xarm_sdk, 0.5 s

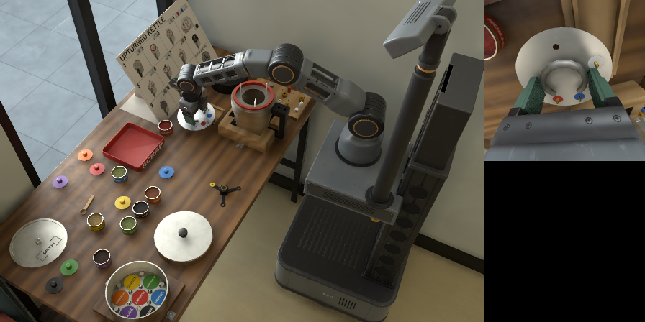R 637 91 61, 0 -13 -99, -11 -99 13, 71. Base. Camera -59 1211 1420, 26 -57 -78, -91 -42 0
arm.set_servo_cartesian([637.1, 90.6, 60.7, 172.8, -0.5, -6.0])
arm.set_gripper_position(641)
base.move(0.0, 0.0, 0.0)

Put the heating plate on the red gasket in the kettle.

arm.set_servo_cartesian([630.7, 88.4, 183.8, 173.9, -0.3, -6.0])
arm.set_gripper_position(551)
base.move(0.2, 0.0, 0.0)
